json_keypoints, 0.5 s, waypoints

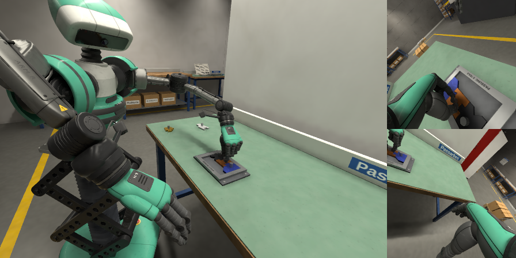R 369 -412 112, 0 0 -100, 100 0 0, 96, tips 15 -12 123, 21 106 124, 4 106 125, -13 107 122, -28 104 102. L 566 -19 35, -1 -1 -100, -28 96 0, 6, tips 15 -31 124, 16 -58 126, 7 -45 62, -10 -42 56, -22 -42 50. Base. Camera 448 -663 424, -3 93 -38, 100 4 3
{"right": {"points": [369.4, -411.8, 231.5, 311.0, -411.9, 111.8, 427.0, -411.8, 111.3], "thumb": [14.9, -12.0, 123.1], "index": [21.1, 105.6, 124.2], "middle": [3.9, 106.3, 125.3], "ring": [-12.6, 106.7, 121.6], "little": [-28.2, 104.4, 102.2]}, "left": {"points": [567.2, -18.5, 155.2, 562.1, -6.8, 35.1, 569.2, -31.6, 35.2], "thumb": [14.6, -30.8, 124.3], "index": [16.0, -57.8, 125.9], "middle": [6.6, -45.4, 62.5], "ring": [-9.8, -41.8, 55.9], "little": [-21.9, -41.6, 50.4]}, "base": [0.0, 0.0, 0.000]}

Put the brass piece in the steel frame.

{"left": {"points": [554.2, -3.1, 191.7, 547.9, 15.5, 71.7, 557.4, -23.3, 71.8], "thumb": [14.5, -21.8, 124.3], "index": [15.0, -70.6, 125.8], "middle": [6.6, -44.1, 69.1], "ring": [-9.8, -40.6, 61.6], "little": [-21.0, -39.4, 56.5]}}
